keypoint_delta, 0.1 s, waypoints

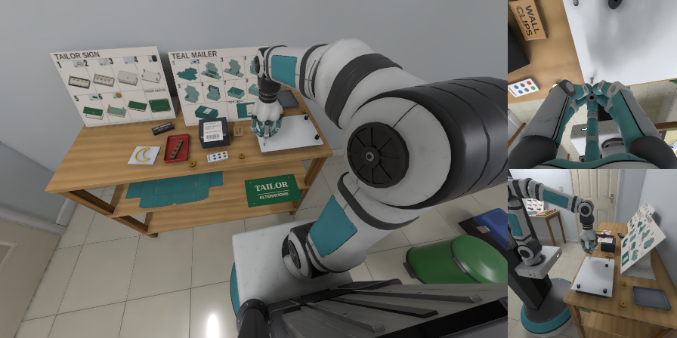R 45 460 488, 0 100 0, 58 0 -82, 12, tips 0 -14 146, 13 -5 147, 8 11 146, -9 12 146, -15 -5 146. Base. Head -11 55. Camera 1362, 0 82 57, 100 0 0

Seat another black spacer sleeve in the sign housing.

R500514501506499489492499509t500509495i487505492m492489493r508490493l511504494 B500499500 E502500
